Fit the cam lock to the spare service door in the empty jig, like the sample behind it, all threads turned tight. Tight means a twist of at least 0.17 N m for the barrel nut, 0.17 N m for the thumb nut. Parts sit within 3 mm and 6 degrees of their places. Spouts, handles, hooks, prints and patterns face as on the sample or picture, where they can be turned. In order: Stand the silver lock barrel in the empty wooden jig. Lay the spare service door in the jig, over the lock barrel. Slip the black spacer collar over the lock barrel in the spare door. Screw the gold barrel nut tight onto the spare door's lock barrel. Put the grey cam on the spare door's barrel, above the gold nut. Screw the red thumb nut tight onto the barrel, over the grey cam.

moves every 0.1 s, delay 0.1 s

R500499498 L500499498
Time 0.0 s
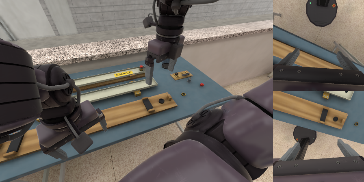C545 R524562330500600500575500566110e586496285 L465586281500600500425500434110e427489216

B502496495
B506486482
B512472466
B516460454
B519454447
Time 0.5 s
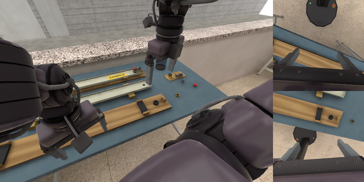C545 R524561331501600501575499566110e587496288 L466586283501600501425501434110e429489219

B519454446
B517459451
B512469463
B506483479
hold
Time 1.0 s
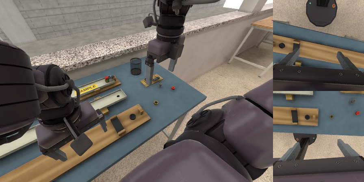C546 R523562328500600499575501566110e584496281 L465586280500600499425499434110e425489211

L496500494
hold
hold
hold
hold
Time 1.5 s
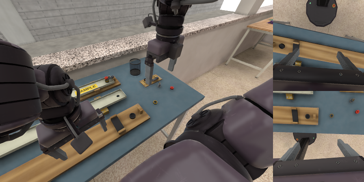C545 R524562330500600500575500566110e586496285 L465586282500600500425500434110e428489217

hold
hold
hold
hold
R500500500
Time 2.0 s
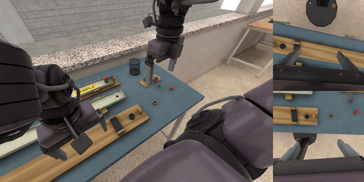C545 R524562330500600500575500566110e586496285 L465586281500600500425500434110e427489216

R499500504500499501500
R496500510499497502500
R493500518499495503500e491499517
R490501527499494503500e489500524
R490505537499493504500e486501529
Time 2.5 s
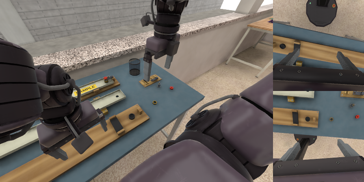C545 R521562338496600498571504571110e583496291 L465586281500600500425500434110e427489216

R492510545499492504500e485504532
R497515551500492504500e484507534
R503521555501493503500e484511535
R510526557501494502500e485514536
R518531555502495500500e486516534
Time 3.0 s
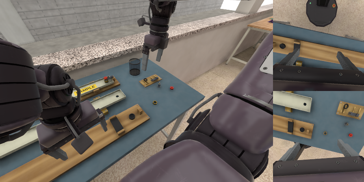C545 R520572367491599495560509580110e574500309 L465586281500600500425500434110e428489216

R525534552503496498500e487518531
R530534546503496497500e489519528
R532532539503497496500e491519524
R531527531503498495500e492516519
R526521522503498496500e494513514
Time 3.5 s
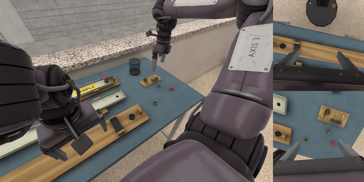C545 R536590391497600498555503584110e569510322 L465586281500600500425500434110e427489215

R519513513502498497500e496509509
R510506505
R503501500501500499500
hold
hold
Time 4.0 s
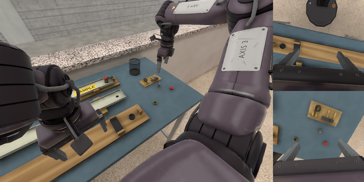C545 R541595395500600500553500585110e569512325 L465586281500600500425500434110e427489215

hold
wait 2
R500498497
R500497496
hold
hold
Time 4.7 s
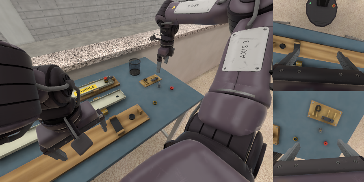C545 R541594395500600500553500585110e569512324 L465586281500600500425500434110e427489215

hold
R500501499500500500460 L495502500500493500495
R500502499500500500460 L489504502500485500500
R499503498500499500460 L481507504500473500500
R499504498 L475509506501461500500
R500506498500498500460 L471512507501453500500
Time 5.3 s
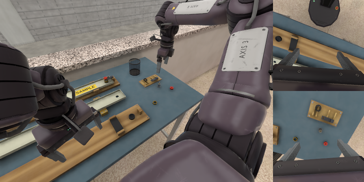C545 R541596395500600500553500585095e569512325 L459588283500600500449500414105e422492217

R500507498500497500460 L468513508500448500500
R501508498500497500460 L466513508500446500500
R501509498501497500500 L466513509500446501500e484515508
R500510498501497500500 L467513509500447501500e486515508
R500511498500496500500 L467513508501446500500e485516507
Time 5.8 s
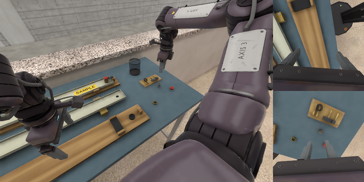C545 R541601395500600500548500588033e571514325 L441596288500600499544499410105e412500221

R500512498500496500500 L467513508501446500500
R500513498500495500500 L466513508500446500500
R500513498500495500500 L466513509500446501500
R500513499500495500500 L467513509500446501500
R500513499500495500500 L467513508500446500500
